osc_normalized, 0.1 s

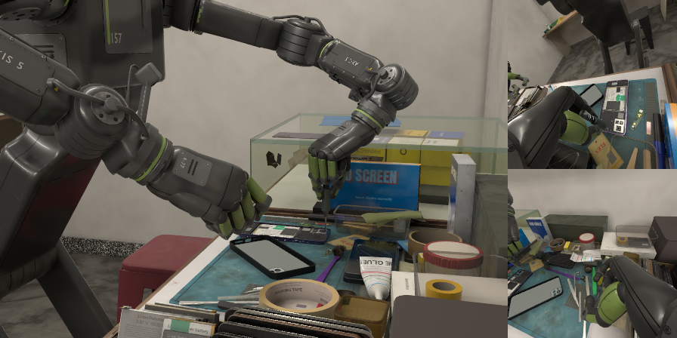R 370 -243 135, 0 65 -76, 100 0 0, 16, tips 17 25 107, 17 69 108, 6 44 74, -10 40 66, -21 39 59. L 433 86 92, -9 4 -100, 81 58 -5, 2, tips 17 -34 124, 16 -56 126, 6 -45 62, -10 -44 55, -20 -38 54. Base. Camera 609 -901 349, -29 93 -21, 95 30 -1

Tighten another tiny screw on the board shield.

[0.000, 0.000, 0.000, 0.000, 0.000, 0.000, 0.66, 0.000, 0.000, 0.000, 0.000, 0.000, 0.000, 0.000, 0.000, 0.000, 0.000, 0.000, 0.000, 0.000, 0.000, 0.000, -0.001, -0.003, -0.013, 0.000, 0.000, 0.000, 1.00, 0.000, 0.000, 0.000, 0.000, 0.000, 0.000, 0.000, 0.000, 0.000, 0.000, 0.000, 0.000, 0.000, 0.000, 0.000, 0.000, 0.000, 0.000]
